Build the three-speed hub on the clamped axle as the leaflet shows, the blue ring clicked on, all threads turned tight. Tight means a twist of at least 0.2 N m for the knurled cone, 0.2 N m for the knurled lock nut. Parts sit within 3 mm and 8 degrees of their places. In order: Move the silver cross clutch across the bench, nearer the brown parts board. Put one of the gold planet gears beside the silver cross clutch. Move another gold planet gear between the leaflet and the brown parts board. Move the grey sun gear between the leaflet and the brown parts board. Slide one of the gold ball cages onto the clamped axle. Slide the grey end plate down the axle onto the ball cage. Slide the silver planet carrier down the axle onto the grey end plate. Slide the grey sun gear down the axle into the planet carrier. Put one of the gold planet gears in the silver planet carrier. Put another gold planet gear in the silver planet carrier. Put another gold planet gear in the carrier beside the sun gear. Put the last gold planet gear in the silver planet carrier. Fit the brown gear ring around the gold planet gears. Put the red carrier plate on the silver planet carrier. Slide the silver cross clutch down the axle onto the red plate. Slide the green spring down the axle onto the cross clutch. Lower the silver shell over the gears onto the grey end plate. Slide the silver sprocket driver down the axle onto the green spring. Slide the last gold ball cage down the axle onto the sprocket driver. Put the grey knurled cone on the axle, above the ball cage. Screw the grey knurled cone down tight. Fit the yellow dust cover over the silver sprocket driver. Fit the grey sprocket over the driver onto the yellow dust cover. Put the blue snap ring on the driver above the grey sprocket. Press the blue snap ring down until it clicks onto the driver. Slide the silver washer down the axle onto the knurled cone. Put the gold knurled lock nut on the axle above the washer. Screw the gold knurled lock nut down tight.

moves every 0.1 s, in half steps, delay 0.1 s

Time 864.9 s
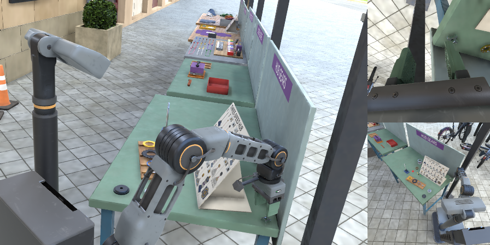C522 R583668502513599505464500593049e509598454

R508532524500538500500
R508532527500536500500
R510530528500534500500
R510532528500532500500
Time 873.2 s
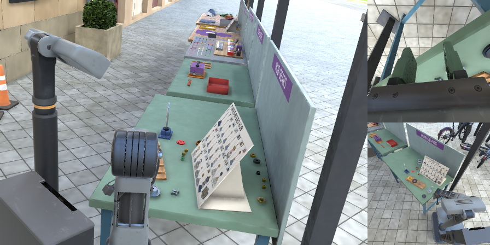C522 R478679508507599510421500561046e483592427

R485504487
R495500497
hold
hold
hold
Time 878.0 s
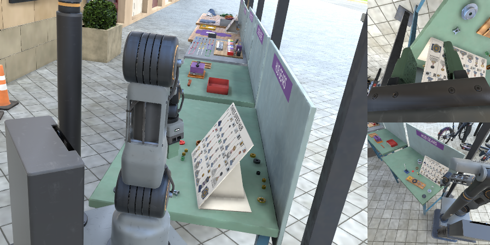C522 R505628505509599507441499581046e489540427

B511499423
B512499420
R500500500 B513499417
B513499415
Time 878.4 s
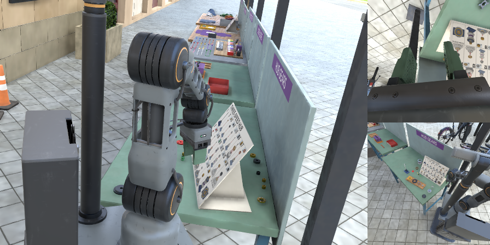C522 R526628499511599505461499592046e492540426

B513499413
B513499412
B514499412
B513499412
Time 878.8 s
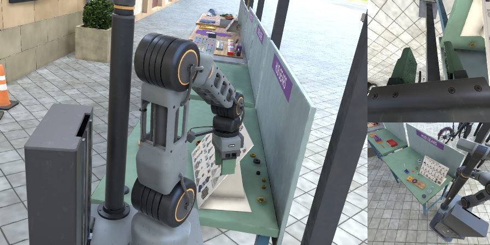C522 R547628486512599502486499599046e496540424

B513499414
B513499416
B513499419
B512499422
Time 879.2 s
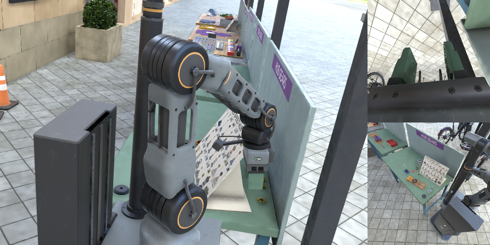C522 R564628469512599499510499599046e500540422

B511499427
B510499432
B509499437
B509499442
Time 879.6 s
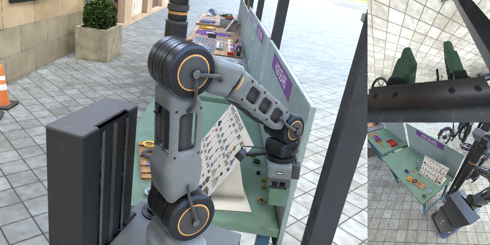C522 R575628452512599497530499595046e502540419

B508499448
B507499455
B505499462
R499500502 B505499470
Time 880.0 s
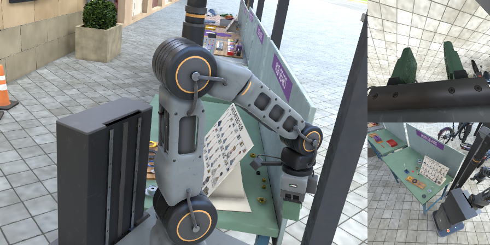C522 R580628440511599495543499590046e503540417

B504499477
B502499484
B501499492
B501499499
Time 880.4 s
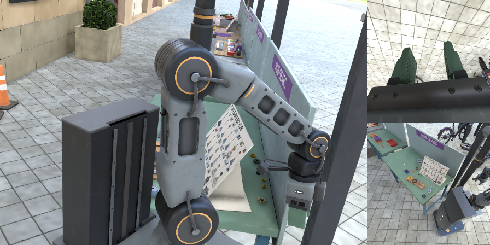C522 R581628436511599495547499588046e503540416

R500500500 B502499508
B504499516
B506500526
B508500534
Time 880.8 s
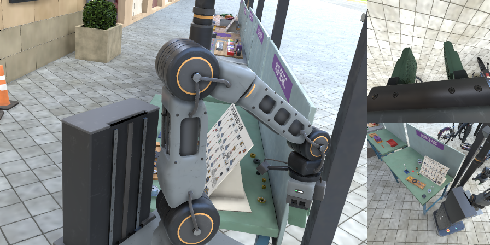C522 R582628438511599495544499590046e505540415

R500500500 B511500542
B513500548
R502500501 B514500555
B516500563
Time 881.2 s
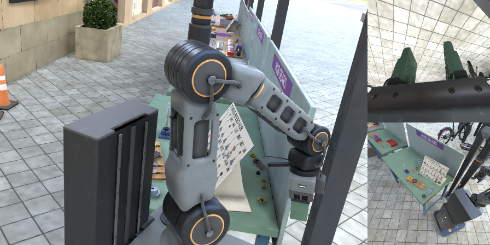C522 R584628445512599497532499595046e511540413

B518501569
R500500500500498500500 B519501575
B520501580
B521501584
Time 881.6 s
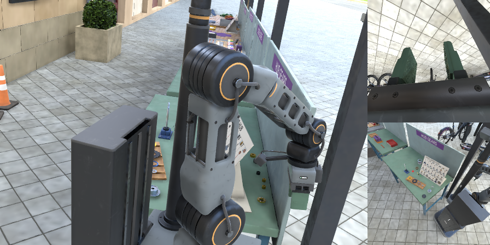C522 R585628458512599499512499599046e520540412

B522502588
B523502591
B524502592
B524502592
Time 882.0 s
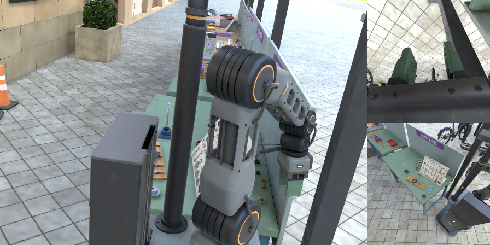C522 R584628473512599502488499599046e531540412

B524502593
B524502592
B523502591
B523502588
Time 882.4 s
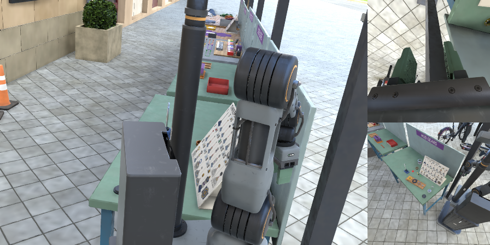C522 R578628488511599505463499593046e542540416

B522502585
B521502580
B520502576
B519502570
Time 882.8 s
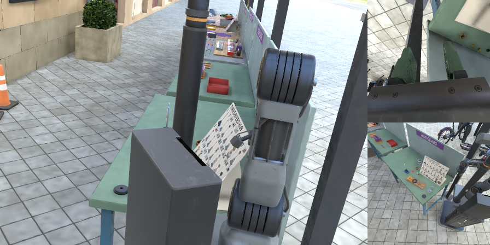C522 R570628500510599507443499582046e552540422

B517502564
B515502557
B513502550
B512501542
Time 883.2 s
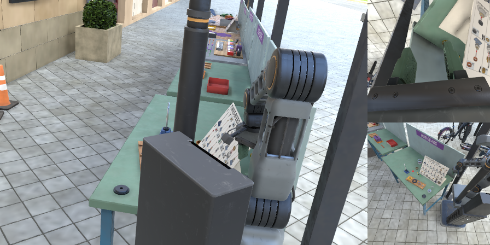C522 R562628507508599509430500571046e557540427

R503500499 B510501534
B508501527
B505501520
B503501511
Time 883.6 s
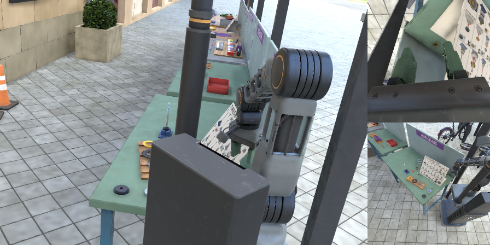C522 R558628510507599509424499565046e560540430

R500500500500502500500
hold
hold
R509508501500494500495 B500500500
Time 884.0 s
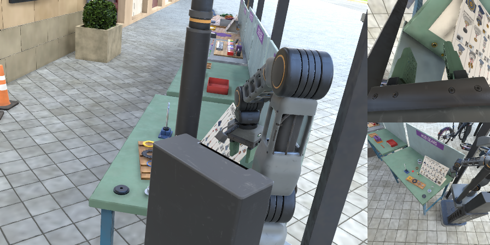C522 R558628511507599509424499565046e560540431

R518518505501488498500
R530530509501480498500
R538538511501472498500
R543548515504466498500
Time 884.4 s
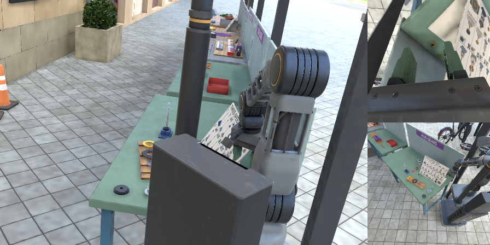C522 R562632512507599511417500556046e560539433

R546556517505464496500
R550566522508462496500
R551574528513464495495
R545586533519472493500
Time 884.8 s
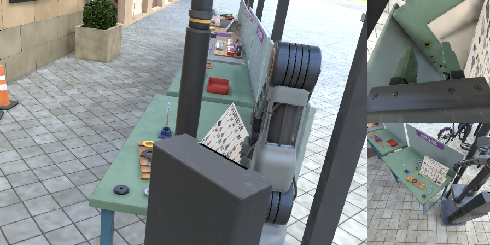C522 R573647517506598518405500530036e561539447

R537596537524482492495
R524602547532490492500
R507602553534494492495
R497598558532494492500
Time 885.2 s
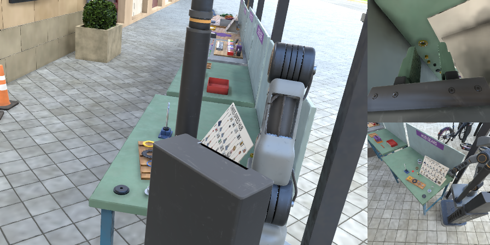C522 R579668526508592538402500521026e566546471

R490590561528494495495
R490580554517496497500
R489568541508496498495
R493550524
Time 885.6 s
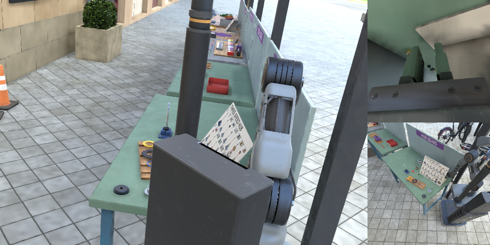C522 R577685537509586550402501517016e569559492

R493534510502498501497
R490516500502498501500
R484512499500496500500
R475512498499494502500
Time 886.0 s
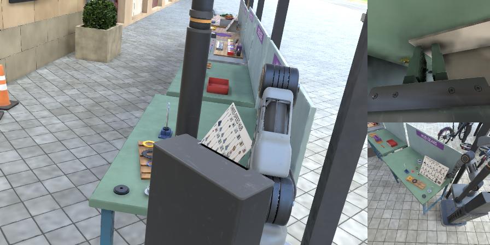C522 R576688538509585551401500516012e569562495

R472512495499492502500
R470512494497492501500
R468512493497492501500
R471512493497492501500
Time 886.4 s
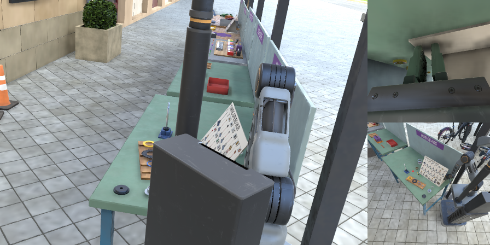C522 R570688538506585552401500510012e566562495

R473512494499494502500
R482512495499496502500
hold
hold
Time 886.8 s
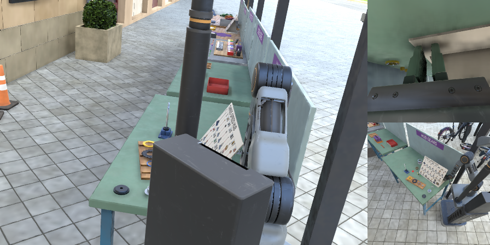C522 R567688537504585552400500507012e564562495

R495502497
R497492498497500501516
R512482503497504501500
R529476510494508501500
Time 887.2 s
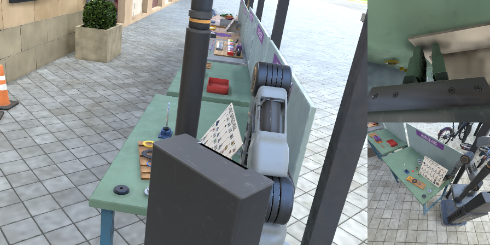C522 R568686537504586551400500508013e564560494

R546476517492512502500
R554478524489514502500
R552482533484514502500
R549484543479510503500
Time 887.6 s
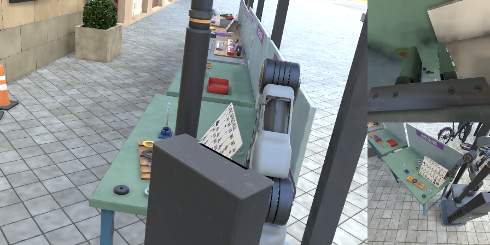C522 R578682542508590543402500517028e569558490

R540488549475508505500
R535492552474508506500
R527492560474512506500
R523490566477516506500
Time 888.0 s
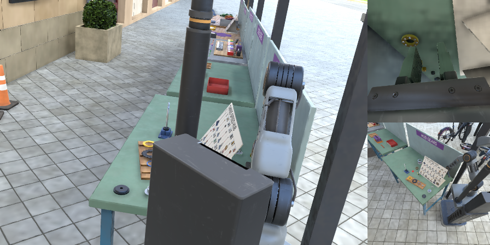C522 R585680554506597526403500524028e572562494

R514486568482524505500
R508484566488532504500
R503482563493534503500
R504484558497534501500
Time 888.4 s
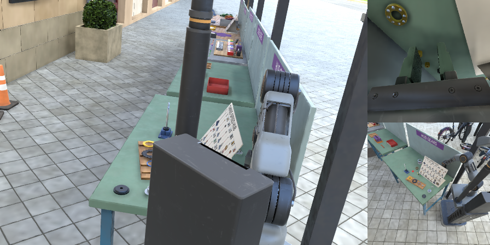C522 R587677568507599514410500543028e572569500

R506488548499532502500
R507492539499532502500
R509498530499532502500
R511506522499534502500
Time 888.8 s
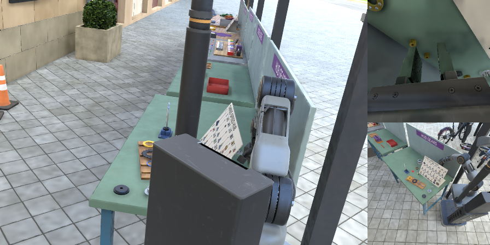C522 R588675576509599511423500563028e572574504

R511512512500534500500
R512512503501534498500
R508512498501532498500
R508512498502532497500
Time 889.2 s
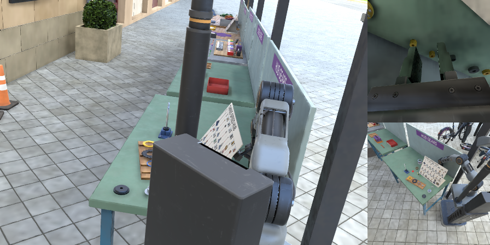C522 R591677578511599508440500580028e573578506

R507514497502534497500
R505514496502534497500
R503514495502534497500
R503514495502532497500
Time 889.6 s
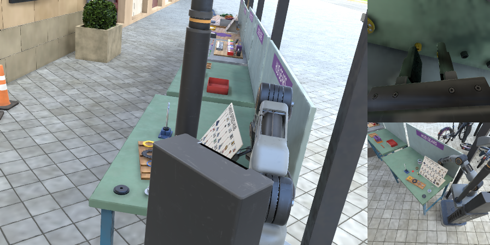C522 R592680577516599507462500592028e572579507

R503514495501532496500
R504514493501532496500
R503514492499532497500
R502514494499532497500
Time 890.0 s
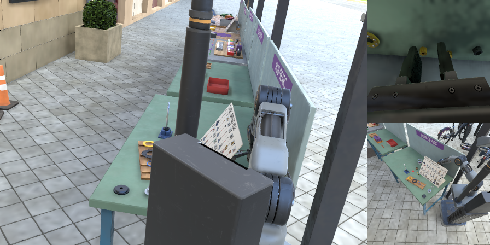C522 R593683576519598503484500599028e572582509

R503516495501528496500
R503518495501526496500
R503518495501522498500
R502516497501520498500
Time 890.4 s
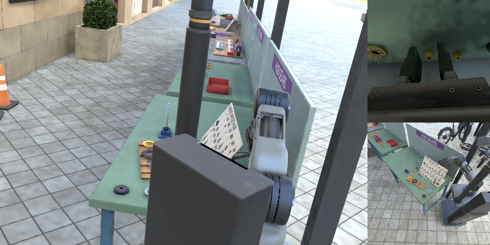C522 R593687575522598499504500600028e572584510

R502518497499516497500
R499516497498510499500
R500512500500504500500
R500508500
